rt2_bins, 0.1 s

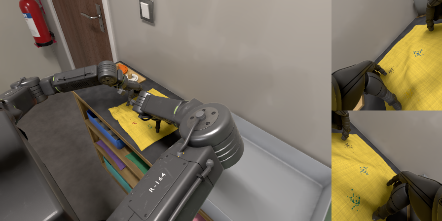R 530 80 825, 0 -1 -100, 100 1 0, 47, tips 13 -2 105, 13 79 106, 5 37 62, -8 34 55, -18 33 49. L 542 277 826, 1 0 -100, -99 11 -1, 50, tips 13 4 104, 13 -80 105, 5 -36 62, -9 -34 56, -18 -32 50. Base. Camera 154 -286 1402, 52 50 -69, 71 -71 1

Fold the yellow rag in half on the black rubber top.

0 128 128 126 128 128 128 120 128 128 128 128 126 129 128 128 128 128 128 128 128 128 128 128 128 126 128 128 128 100 128 129 128 128 128 128 128 128 128 128 128 128 128 128 128 128 128 128
